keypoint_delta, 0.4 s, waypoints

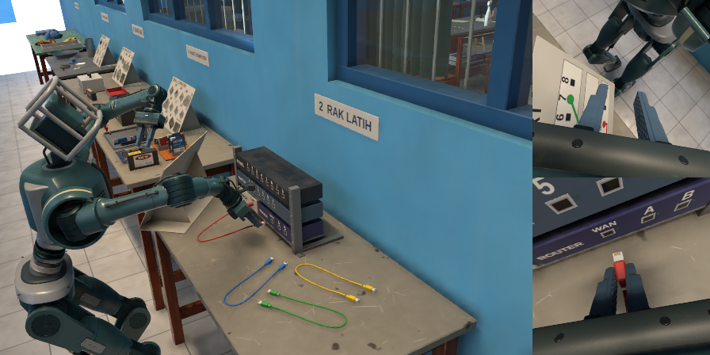R -95 892 1594, 55 81 19, 33 0 -94, 12. L -513 642 1808, -27 76 -59, -91 -1 41, 34. Base. Camera 1742, -3 41 91, 100 7 0

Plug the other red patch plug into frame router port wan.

R519500501494500506491500530 L500500500 B500500500
